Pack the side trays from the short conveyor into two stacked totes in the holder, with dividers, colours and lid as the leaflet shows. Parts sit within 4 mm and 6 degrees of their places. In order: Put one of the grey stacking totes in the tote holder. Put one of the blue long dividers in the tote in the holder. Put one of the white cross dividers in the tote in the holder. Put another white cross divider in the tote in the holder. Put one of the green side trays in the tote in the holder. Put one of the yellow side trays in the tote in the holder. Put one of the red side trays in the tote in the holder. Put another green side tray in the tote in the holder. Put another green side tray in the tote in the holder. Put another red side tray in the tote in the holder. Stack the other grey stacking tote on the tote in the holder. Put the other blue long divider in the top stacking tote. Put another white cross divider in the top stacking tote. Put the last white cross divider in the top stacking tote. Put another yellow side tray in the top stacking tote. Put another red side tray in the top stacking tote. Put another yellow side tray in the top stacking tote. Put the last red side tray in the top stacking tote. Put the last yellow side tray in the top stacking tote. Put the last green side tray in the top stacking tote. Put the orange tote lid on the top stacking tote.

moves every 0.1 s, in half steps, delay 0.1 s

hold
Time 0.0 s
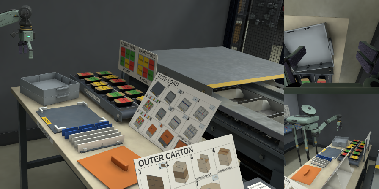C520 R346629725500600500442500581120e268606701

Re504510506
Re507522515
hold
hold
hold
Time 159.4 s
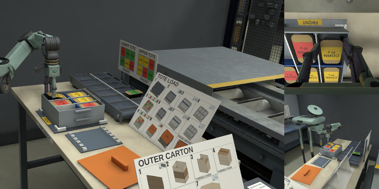C520 R399653650500600500445500584058e351607725

hold
hold
R506494502
R517480507
R543474517502500498500
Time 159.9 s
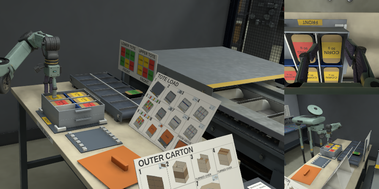C520 R400652650500600500445500584068e351607725

R574482532504498494500
R595492542505498492500
R605496544505498492500e537500491
R605498544505498492500e539498487
R609498547507498490500e541498485
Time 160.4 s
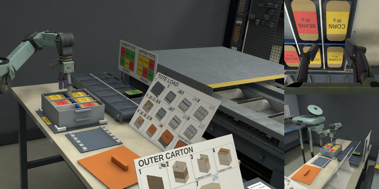C520 R419648658504600502444500583068e358607723

R609498549507498490500e543500485
R607498546507498490500e545500483
R609498547507498490500e548502482
R609498545507500490500e550504478
R607498544505500490500e550504476
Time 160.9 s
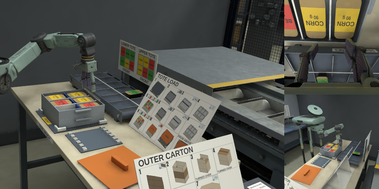C520 R447647670510599507443500582068e370607718

R607498544505498490500e550506474
R609498549507498490500e555506468
R611500547507498490500e559506463
R607500544507498490500e557508460
R605498544507498489500e560510457
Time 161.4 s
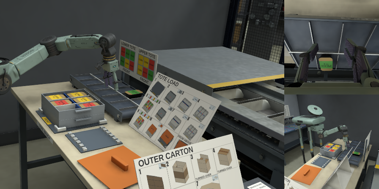C520 R475647682515598511442500581068e385609710

R593502539507498490500e553512458
R570510530505500492500e541512467
R541512517504500494500
R519506508
R506500502
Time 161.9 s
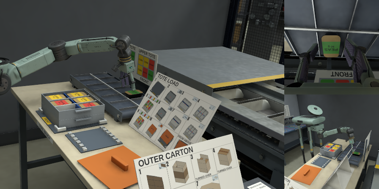C520 R495648690520597515441500581068e397611700

hold
hold
R500516500
R500530500
R500536500
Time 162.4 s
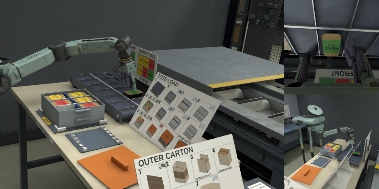C520 R496649690521596516441500581068e397612700

R500532500500500500497
R500520500
R500508500
hold
R500500500
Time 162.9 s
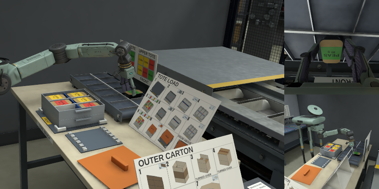C520 R496656691521596516441500581065e397615702

R500500500500500500489
hold
hold
hold
R500496500
R500482500
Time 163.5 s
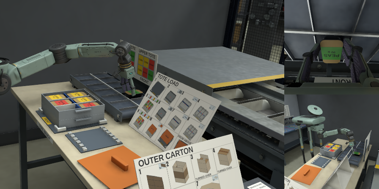C520 R496656691521596516441500581058e397615702

R494464494
R470458470498500502500e486472503
R444464445496500504500e473470514
R429472428496502506500e469474518
R424482424495502508500e471480516
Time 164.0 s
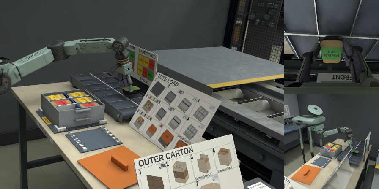C520 R490649685521597515441500581058e394611703

R422486422493502510500e473482514
R422486424493502510500e477484510
R422486424493502508500e483486507
R424488422495502508500e486486503
R424488422495500508500e490484499
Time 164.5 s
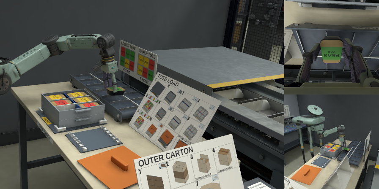C520 R470644665515598510443500582058e387606707

R422486420495502510500e492484497
R422486420493502510500e494484496
R422486422493502508500e496486494
R422486424493502508500e499484490
R424486424495502508500e501482486
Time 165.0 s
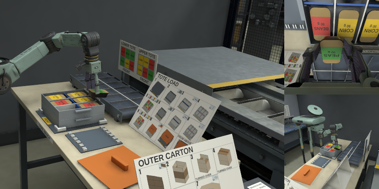C520 R450641645509599506444500583058e385602706

R422486420495502510500e509486483
R424488422495502508500e527508484
R422490422493502508500e531512482
R428496426493500508500e524500480
R444506443495500508500
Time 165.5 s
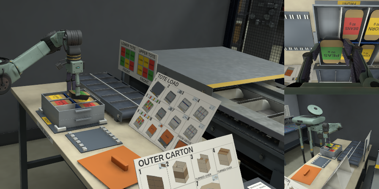C520 R430638625504600502445500584058e388600702

R465516463
R485514483
R494506494
hold
R500500502
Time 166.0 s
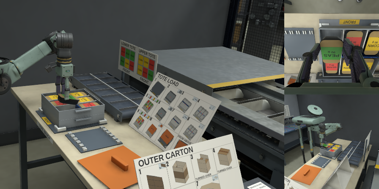C520 R421640617500600500445500584058e391599699

R500504502
R500518500
R500534500
R500546500
R498550500498500500500
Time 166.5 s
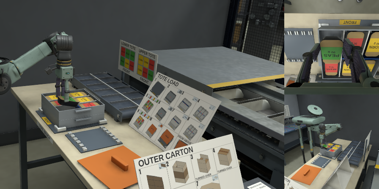C520 R421644617500600500445500584058e391601700

R500540500
R502524500
R502510500
hold
hold
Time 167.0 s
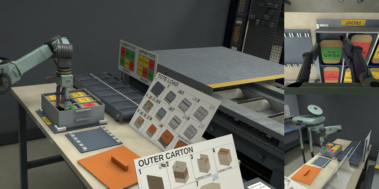C520 R422652617500600500445500584058e392605702

hold
R500502500500500502510
hold
R500500500
hold
hold
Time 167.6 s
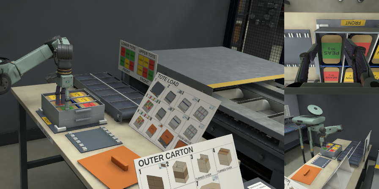C520 R422653617499600500445500583068e393605702

hold
R502492498500502500500
R504478494500504500500
R514464479500510498472
R527452458500522498500e528478454
R537448441500530500500e539478437
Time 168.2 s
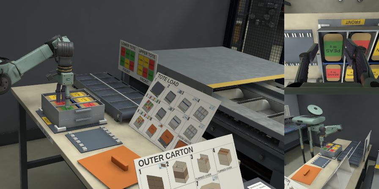C520 R423648615500600500448500585068e394604699

R539452437500532500500e544484429
R534466445500528500500e539490437
R525484460500520500500
R516494475500512498500
hold
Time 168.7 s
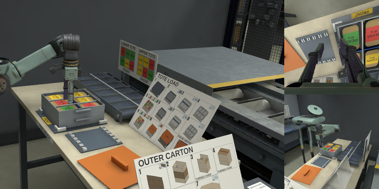C520 R431638601499600500470500595040e403600684

hold
hold
R509502491500506500500
R518502479500514500500
R529504462500524500500
